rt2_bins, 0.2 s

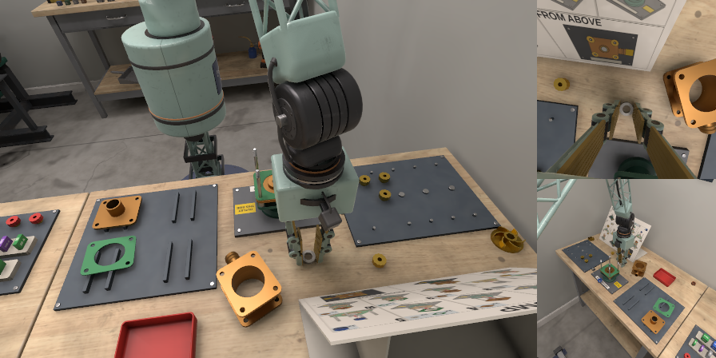R 319 -769 18, 0 0 -100, -100 1 0, 29. Camera 234 -1087 563, 4 70 -71, 99 -12 -7

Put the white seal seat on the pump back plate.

0 128 128 128 128 128 128 228
